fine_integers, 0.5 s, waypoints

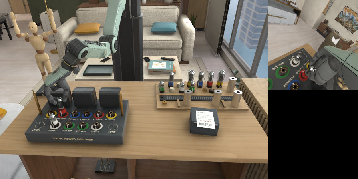R 733 -238 153, 2 -1 -100, 25 -97 1, 21, tips 19 36 148, 32 75 150, 7 77 149, -14 51 67. Base. Camera 1511 186 703, -84 -7 -53, -6 100 -4
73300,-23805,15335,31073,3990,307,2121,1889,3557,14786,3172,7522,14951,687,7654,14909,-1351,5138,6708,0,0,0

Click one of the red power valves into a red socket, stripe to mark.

73245,-23822,16062,31077,3991,328,2890,1869,3156,14785,3198,7968,14941,682,8092,14887,-1346,5054,6761,-6,0,-4
